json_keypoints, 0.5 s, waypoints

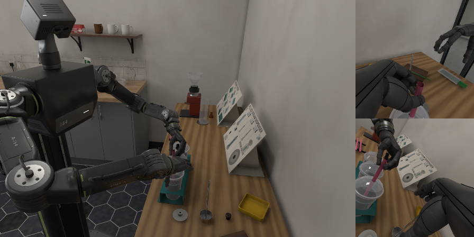R 555 6 264, 0 28 -96, 34 90 27, 81, tips 13 -12 103, 18 87 105, 3 91 105, -11 91 102, -23 88 86. L 481 159 239, -6 -76 -65, -100 9 -2, 8, tips 13 -30 104, 20 -50 105, 5 -51 105, -8 -35 52, -18 -33 47. Base. Camera 786 -600 808, -32 84 -43, 93 37 2
{"right": {"points": [554.9, -28.5, 379.5, 538.1, -39.9, 251.0, 572.3, 50.9, 277.9], "thumb": [12.7, -11.9, 102.8], "index": [17.8, 86.6, 105.0], "middle": [3.2, 91.0, 104.8], "ring": [-10.7, 90.7, 102.0], "little": [-23.1, 87.8, 85.7]}, "left": {"points": [487.6, 250.9, 316.8, 467.0, 160.7, 239.1, 494.8, 158.2, 239.7], "thumb": [13.2, -29.7, 104.3], "index": [19.7, -49.7, 105.4], "middle": [5.4, -50.6, 105.0], "ring": [-8.1, -34.5, 52.2], "little": [-17.7, -33.1, 47.3]}, "base": [0.0, 0.0, 0.000]}

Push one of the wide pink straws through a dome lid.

{"right": {"points": [555.3, -27.4, 379.2, 538.0, -38.9, 250.7, 572.1, 52.0, 277.4], "thumb": [12.4, -12.3, 102.0], "index": [17.9, 89.5, 104.0], "middle": [3.9, 90.1, 105.4], "ring": [-10.7, 90.9, 101.9], "little": [-23.3, 89.1, 84.9]}, "left": {"points": [487.9, 250.9, 290.8, 469.1, 160.5, 213.2, 492.7, 158.4, 213.6], "thumb": [13.0, -32.8, 103.2], "index": [20.1, -49.0, 104.6], "middle": [5.2, -49.0, 104.6], "ring": [-8.2, -34.7, 52.1], "little": [-17.3, -33.1, 47.7]}, "base": [0.0, -0.3, 0.000]}
